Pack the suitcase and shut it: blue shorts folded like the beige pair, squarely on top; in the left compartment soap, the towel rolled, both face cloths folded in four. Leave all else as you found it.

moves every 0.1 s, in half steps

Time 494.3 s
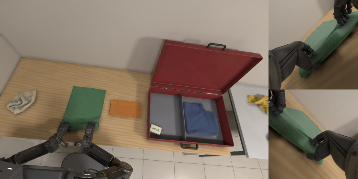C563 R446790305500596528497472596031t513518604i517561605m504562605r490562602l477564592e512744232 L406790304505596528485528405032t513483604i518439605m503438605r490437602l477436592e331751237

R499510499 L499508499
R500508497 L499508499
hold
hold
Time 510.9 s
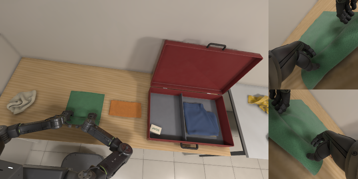C563 R447787321501600497498503600035t512516604i518563605m504563605r490563603l477565592e511736257 L407787324500600497484497401033t512484605i518438606m504438605r489437602l477435592e331732278

R500494506530500503500 L501494504528500496500
R500494506531500501500 L501494504528500496500
R501494504531500501500 L501492504530500494500
R499490501530500500500 L500492500530500494500
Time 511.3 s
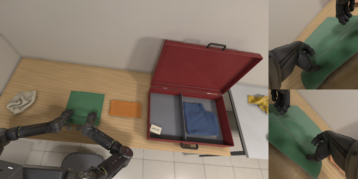C563 R447786323500599514498486599039t512514604i518565605m504566605r489566603l477568592e512738253 L407786326502599513484513402040t512487605i517434605m503435605r489434602l477432592e330734275

R499488496525500501500 L499488496527500494500
R498482489523500501500e508500482 L498484489521500497500e491504487
R499478484517500501500 L499478484517500498500e492500491
R499474479514500501500 L499476479514500498500
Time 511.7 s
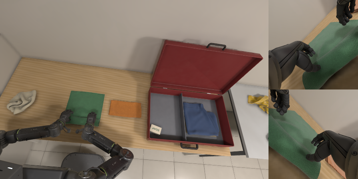C563 R447783322500596527498473596039t512514604i518565605m504566605r489566603l477568592e513738249 L407784325505596526484526405040t512487605i517434605m504435605r489434602l477432592e328735272

R499478479511500500500 L498478480511500498500
hold
hold
hold
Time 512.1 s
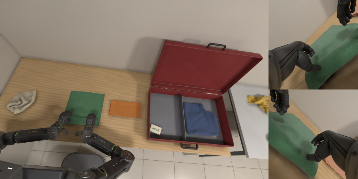C563 R447781320500595531498469595039t512514604i518565605m504566605r489566603l477568592e514738247 L407781323506595531485531406040t512487605i517434605m504435605r489434602l477432592e327735271

L500498497
hold
L500498497
R499498496 L500500497
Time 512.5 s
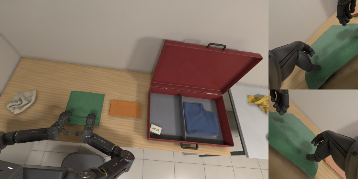C563 R447781320500595531498469595039t512514604i518565605m504566605r489566603l477568592e514738247 L407781323506595531485531406040t512487605i517434605m504435605r489434602l477432592e327735271

R498502489503500500500 L498502491503500500500
R495504483507500502500 L497506481507500499500
R494508476511500500500 L493506474510500499500
R493508471511500500500 L491508470513500499500
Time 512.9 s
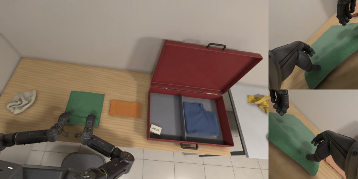C563 R446782318499594535498465594039t512514604i518565605m504566605r489566603l477568592e514739245 L406782320506594534485535407040t512487605i517434605m504435605r489434602l477432592e326736269

R493508471513500499500 L493508471513500499500
R493510471511500500500 L493510474511500498500e494514470
R494518481 L494518481e499518466
R496528490 L496528490504500499500
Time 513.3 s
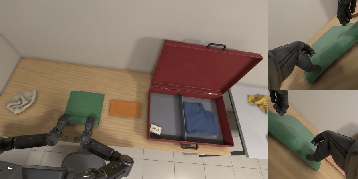C563 R445784314499592540498460592039t512514604i518565605m504566605r489566603l477568592e513741242 L405784317507592539485540410040t512487605i517434605m504435605r489434602l477432592e325738264

R497534497 L497534497
R500536500 L500536500
R500530500 L500530500
R500520500 L500520500
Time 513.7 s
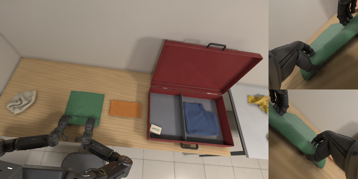C563 R445789314499592540498460592039t512514604i518565605m504566605r489566603l477568592e512742240 L405789317507591540485540410040t512487605i517434605m504435605r489434602l477432592e326740262

R500512500 L501512499
R501508499t500503500i500497500m500497500r500497500l500499500 L501508499t500496500i500503500m500503500r500503500l500501500
R501506499t500509500i500492500m500491500r500491500l500494500 L500506497t500490500i500509500m500509500r500509500l500507500
Rt500503500i500496500m500496500r500494500 L499504499t500496500i500504500m500504500r500506500
